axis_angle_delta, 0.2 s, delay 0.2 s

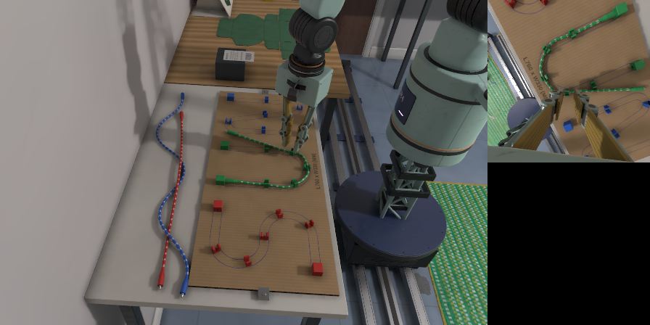R 540 268 52, 0 0 -100, 85 -53 0, 26. Camera 677 1101 757, 0 -72 -70, -100 -4 4

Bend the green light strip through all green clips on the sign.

position: 4.1 -1.6 0.2; rotation: 0.00 0.00 -1.00 33.0; gripper: 2.3
